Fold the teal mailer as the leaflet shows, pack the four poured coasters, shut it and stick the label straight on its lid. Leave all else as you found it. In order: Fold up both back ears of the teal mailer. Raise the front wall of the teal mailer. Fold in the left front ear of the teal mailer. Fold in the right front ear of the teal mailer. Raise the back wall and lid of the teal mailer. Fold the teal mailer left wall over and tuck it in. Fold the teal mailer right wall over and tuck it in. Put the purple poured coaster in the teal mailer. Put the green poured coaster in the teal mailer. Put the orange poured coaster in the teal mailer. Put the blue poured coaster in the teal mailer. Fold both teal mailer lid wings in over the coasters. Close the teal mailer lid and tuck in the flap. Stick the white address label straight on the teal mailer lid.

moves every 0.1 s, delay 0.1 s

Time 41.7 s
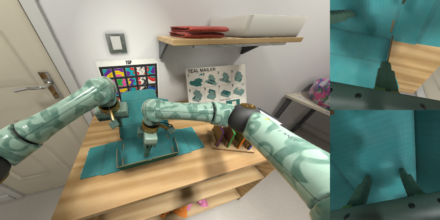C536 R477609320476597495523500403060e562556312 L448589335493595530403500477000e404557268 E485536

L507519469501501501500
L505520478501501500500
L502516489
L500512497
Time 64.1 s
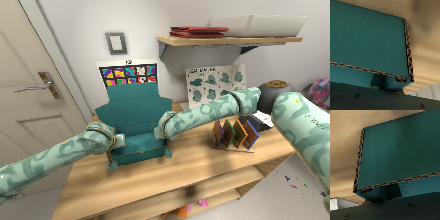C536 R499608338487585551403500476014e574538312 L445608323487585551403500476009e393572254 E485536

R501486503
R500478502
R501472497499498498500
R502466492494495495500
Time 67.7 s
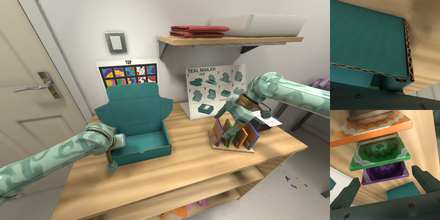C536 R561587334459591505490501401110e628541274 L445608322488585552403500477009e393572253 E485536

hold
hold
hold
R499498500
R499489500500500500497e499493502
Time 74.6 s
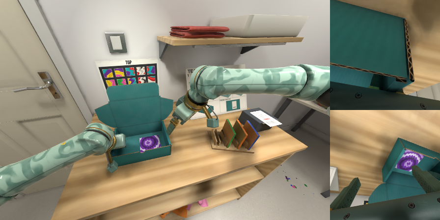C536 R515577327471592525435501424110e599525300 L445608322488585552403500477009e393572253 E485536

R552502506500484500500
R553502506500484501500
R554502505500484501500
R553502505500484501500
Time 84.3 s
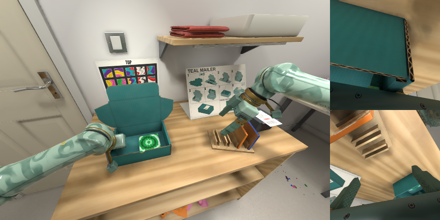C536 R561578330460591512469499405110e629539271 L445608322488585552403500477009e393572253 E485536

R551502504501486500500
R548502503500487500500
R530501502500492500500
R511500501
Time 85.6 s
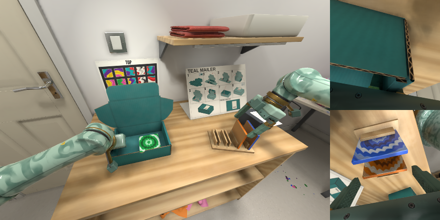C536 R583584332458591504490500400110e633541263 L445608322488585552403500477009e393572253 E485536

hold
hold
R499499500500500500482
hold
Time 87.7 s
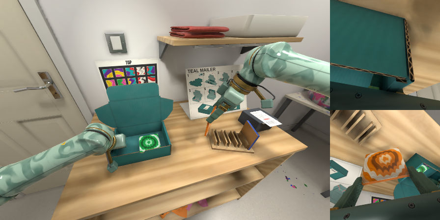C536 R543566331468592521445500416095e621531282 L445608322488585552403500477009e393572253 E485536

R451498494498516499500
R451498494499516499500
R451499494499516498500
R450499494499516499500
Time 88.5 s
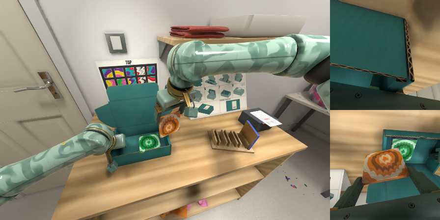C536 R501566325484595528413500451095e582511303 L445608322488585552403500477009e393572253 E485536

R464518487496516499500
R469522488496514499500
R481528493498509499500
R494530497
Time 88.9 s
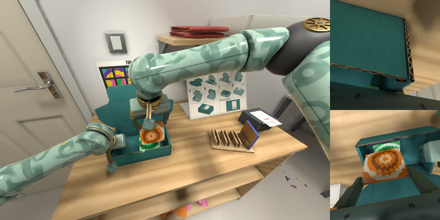C536 R485573319493596526404500473095e560507304 L445608322488585552403500477009e393572253 E485536

R501520500
R501507500
hold
hold
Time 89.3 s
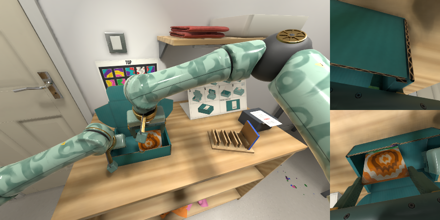C536 R483582318494597526403501476095e557511306 L445608322488585552403500477009e393572253 E485536

R500505501
R499510505
R497511514
R495509522
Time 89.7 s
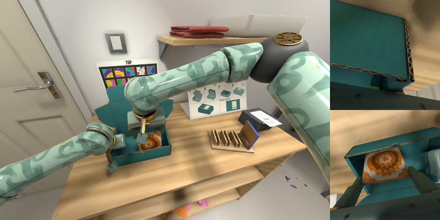C536 R483584319494597525403501476095e556513307 L445608322488585552403500477009e393572253 E485536

R494511525
R494515524
R495518521
R496520518
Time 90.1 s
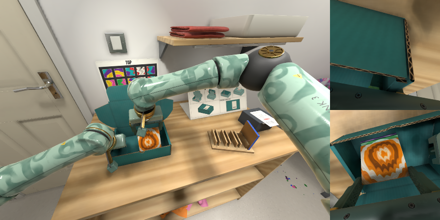C536 R481588329494597525403500476095e554519309 L445608322488585552403500477009e393572253 E485536

R497521514
R498523510
R499523506
R500521503
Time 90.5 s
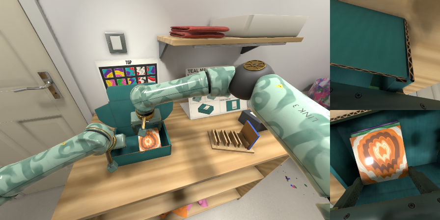C536 R479597336494597525403500476095e551526310 L445608322488585552403500477009e393572253 E485536

R500515501
R500509499
R500504499
R500502500500500500510
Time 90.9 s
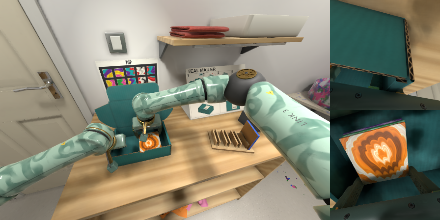C536 R479604336494597525403500476095e551530311 L445608322488585552403500477009e393572253 E485536

R500501500500500500509
hold
hold
R500497500
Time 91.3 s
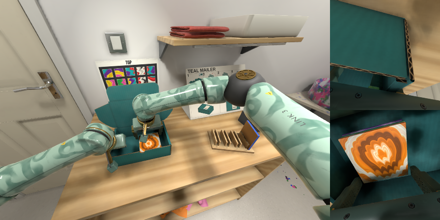C536 R479605336494597525403500476104e551531311 L445608322488585552403500477009e393572253 E485536

R500485500
R500472500
R501466496500498500500
R503468491500497499500
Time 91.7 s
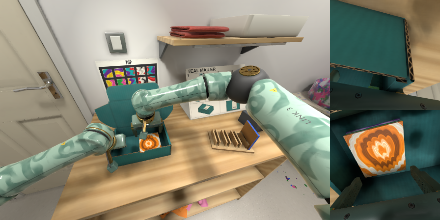C536 R479599336494597525403500476104e551527311 L445608322488585552403500477009e393572253 E485536

R504469490500497499500
R506471490500496499506
R521479491501491500500
R536488492502485501500
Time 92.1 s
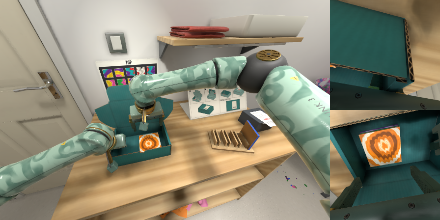C536 R481585332493597525404501471110e555519309 L445608322488585552403500477009e393572254 E485536

R544492493503482502500
R544492493503482503500
R544492493502483503500
R545493493502482502500
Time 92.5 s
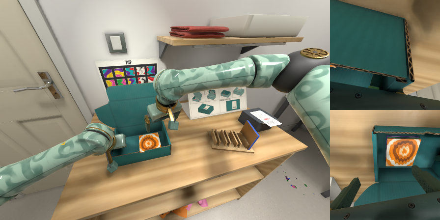C536 R498581329484595527414500449110e578519307 L445608322488585552403500477009e393572253 E485536

R544493492503482502500
R544493493503483502500
R546496496502484502500
R549500500500486501500
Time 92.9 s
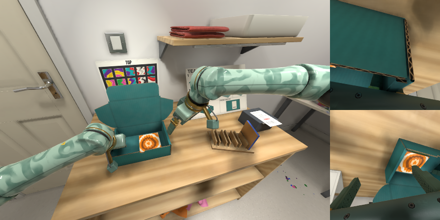C536 R517577327474593526430500429110e602526298 L445608322488585552403500477009e393572253 E485536

R550502502500487500500
R550501503500487500500
R550502503500488501500
R550502503500488501500
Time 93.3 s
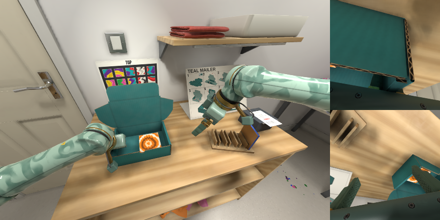C536 R538577327467592521446500416110e620534284 L445608322488585552403500477009e393572253 E485536

R550501503500488500500
R549501503500488500500
R549501503500488500500
R550502502500488501500
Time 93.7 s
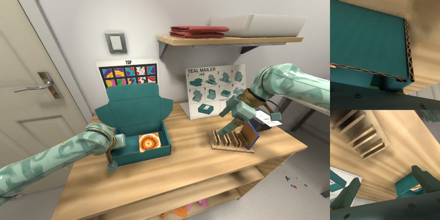C536 R559578329463592515462500408110e630539270 L445608322488585552403500477009e393572253 E485536

R550501503500488501500
R551501503501488500500
R550502502501488500500
R546501502500488500500
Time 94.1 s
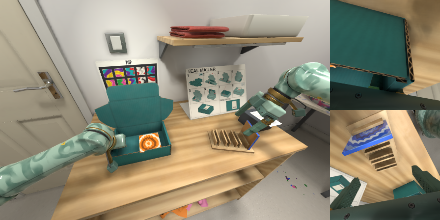C536 R581578330459591508479500402110e634541261 L445608322488585552403500477009e393572253 E485536

R529500502500492500500
hold
hold
R499500500
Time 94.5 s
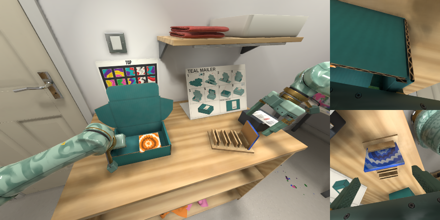C536 R594579330457590504491500400110e634542259 L445608322488585552403500477009e393572253 E485536

R499502500
R499509500
R499516499500501499500
R499519499
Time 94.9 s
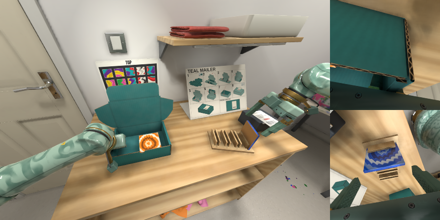C536 R594580331458591504491500400110e635542259 L445608322488585552403500477009e393572253 E485536

R499517500
R500510500
R500503500
hold
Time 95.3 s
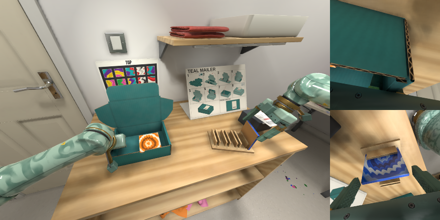C536 R594587330459591504490500401110e635542258 L445608322488585552403500477009e393572253 E485536

R500499500500500500482
hold
hold
R499500500
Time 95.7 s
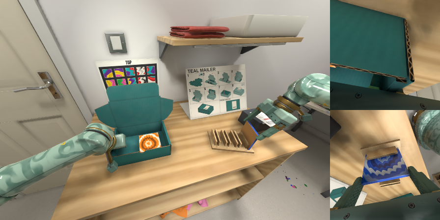C536 R594587330459591504490500401095e635542258 L445608322488585552403500477009e393572253 E485536

R499498500
R499489500500500500497
R500477500
R499467500
R496461501500501500500
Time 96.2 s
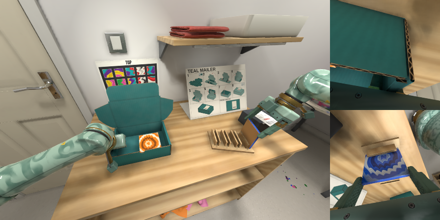C536 R594583330459591504490500401095e635542259 L445608322488585552403500477009e393572253 E485536

R478467505500508500500
R459476508500515500500
R448484507500518500500
R447489503500518500500
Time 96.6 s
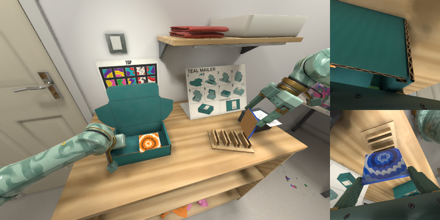C536 R585569332460591509478500402095e633540263 L445608322488585552403500477009e393572253 E485536

R447494499499516499500
R446497496499515499500
R445499495499515499500e485489527
R446499495499515499500e480486530
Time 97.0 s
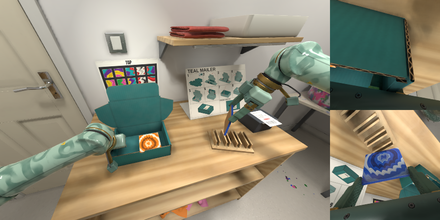C536 R562566332465592518455500411095e629538272 L445608322488585552403500477009e393572253 E485536

R446499495499515499500e476486533
R447500494499515499500e471484534
R447499494498515499500
R446498494499515499500
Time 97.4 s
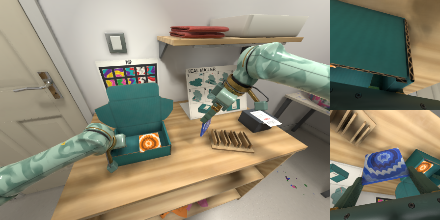C536 R539566330471593523436500423095e618531286 L445608322488585552403500477009e393572253 E485536

R446499495499515499500
R446499495499515499500
R446499495499516499500
R447499494499516499500
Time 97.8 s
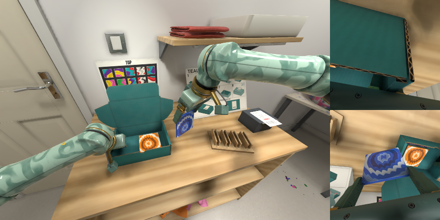C536 R516566327479594527421500439095e598522300 L445608322488585552403500477009e393572253 E485536

R450503491498516499500
R453509488496517498500
R456513487496518498500
R459517486496518499500
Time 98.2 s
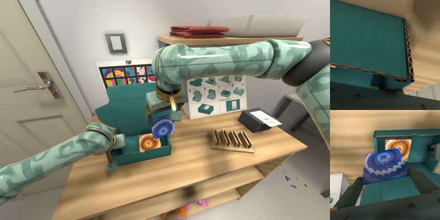C536 R495568323489595528408501460095e573513306 L445608322487585552403500477009e393572253 E485536

R474526490497512500500
R491532496
R500522500
hold
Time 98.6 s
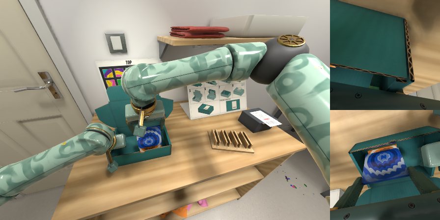C536 R483578319495597525403501476095e558514307 L445608322487585552403500477009e393572254 E485536

hold
hold
R500505502
R499511505
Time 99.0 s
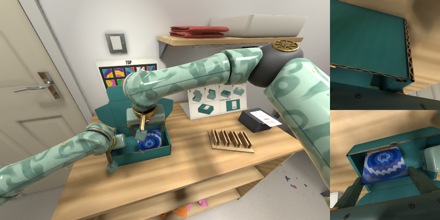C536 R483580319494597525403500476095e558515308 L445608322488585552403500477009e393572253 E485536

R497511513
R495509522
R494512526
R495515524
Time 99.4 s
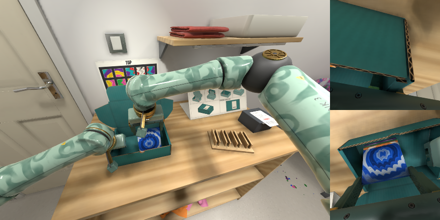C536 R482585326494597525403500476095e557520309 L445608322488585552403500477009e393572253 E485536

R496518521
R496519519
R497521514
R498522510
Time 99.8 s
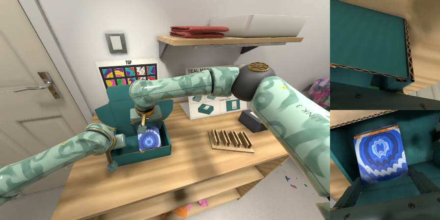C536 R480592334494597524403500476095e554526311 L445608322488585552403500477009e393572253 E485536

R499522506
R499521503
R499515501
R500509500 L499502501502500500504
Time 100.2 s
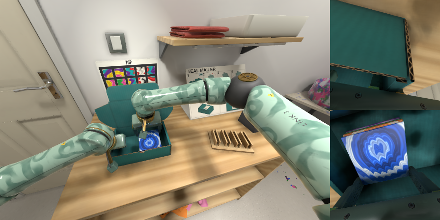C536 R479602337494597525403500476095e552533312 L445608322488585552403500477009e393572253 E485536

R500504500 L498497503
R500502500501500500510 L498491506502499500517
R500501500501500499509 L498484505
R500499499500500499500 L499477501500500500500
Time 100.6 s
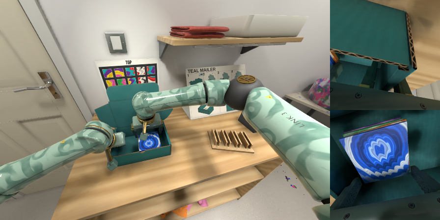C536 R479603337494597525403500476105e552534312 L445606324487584552403500476030e393572254 E485536

R501487499 L501470494495503501500
R501473499 L502464489490507501500
R502467495501499500500 L503460487487509501500
R503471491500497499500 L501463487487509501505
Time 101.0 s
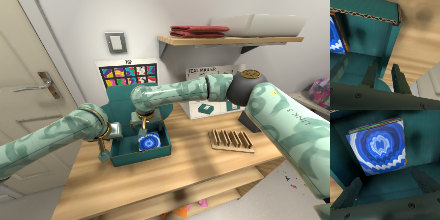C536 R479596336494597525403500476104e553531311 L445593321489588545402497482030e392563257 E485536

R504474490500497499500 L494473490493512500500
R505476490500496499460 L486484494501515498500
R507481494502491501460 L482489496505516497500
R510487499504486504460 L482490496505516497500
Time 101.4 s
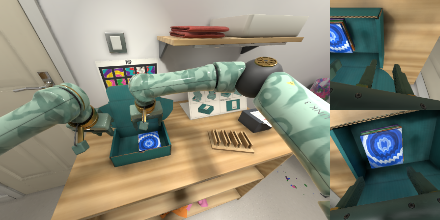C536 R481585332493596525405501470074e556523310 L441583317498591541400497501035e388555256 E485536

R513491502504484506471 L483490496505517497500
R513491502504483506500 L482490496506517497500
R512491501505483506500 L481490496506517497500e487513476
R513491500505484505500 L482490496505516497500
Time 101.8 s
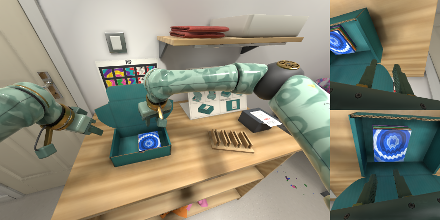C536 R486581333479594528415497448035e568525310 L434578316513587547403501526035e381560245 E485536

R513492501504484505500 L482490495505516497500
R512491501504483506500 L482489495506517497500
R513491500505483506500 L481489495506517497500
R513491500505484506500 L482489495506516497500
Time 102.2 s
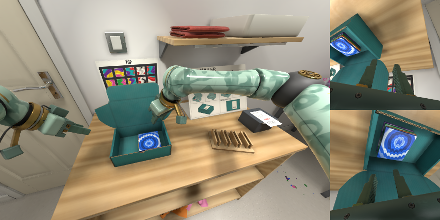C536 R492577334464589528430494428035e582530309 L426574314530582548413502549035e376563235 E485536

R513491500504484506500 L482489495506516497500
R512491500504484505500 L482490494505517498500
R512491500504483505500 L482490494505517497500
R513491500505483506500 L484490494505516497500
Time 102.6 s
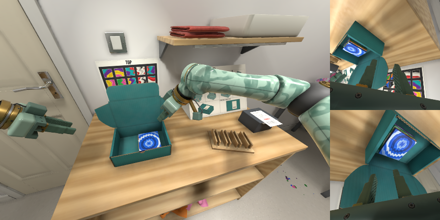C536 R497573334451584523450495414035e593535305 L418569312545577545428501569035e374564228 E485536

R513491500505484506500 L490494496503510499500
R513490499504484506500 L497498499501503500500
R513490499504483506500
R512491500504484505500
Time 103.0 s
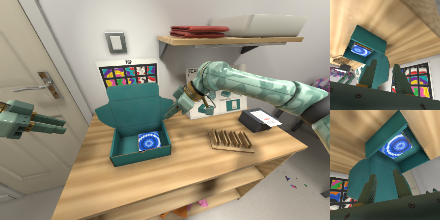C536 R503569334439577515473497404035e602540300 L415567311552574543437500577035e373564227 E485536

R508494500503490503500
hold
R500500499
hold
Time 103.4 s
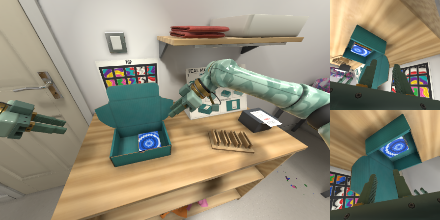C536 R506567334434575510485500401035e606542298 L415567311552574543436500577035e373564227 E485536

hold
hold
hold
R500500499
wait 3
R500499499 B497498499
B487492496
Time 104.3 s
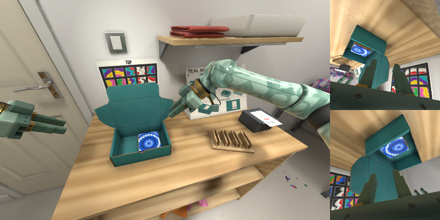C536 R506567334434575510485500401035e606542298 L415567311552574543436500577035e373564227 E485536

B475485493
B467480491
B469480492
R500500500 B477486494
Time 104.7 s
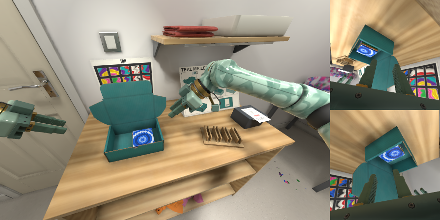C536 R506567334434575510485500401035e605542298 L415567311552574543436500577035e373564227 E485536

hold
hold
hold
hold
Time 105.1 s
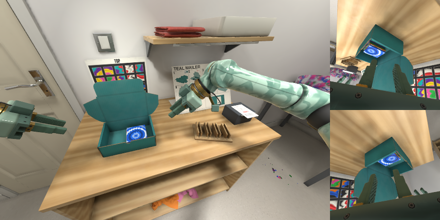C536 R506567334434575510485500401035e606542298 L415567311551574543436500577035e373564227 E485536

hold
hold
hold
R495500519500497505500 L496500518501503499500
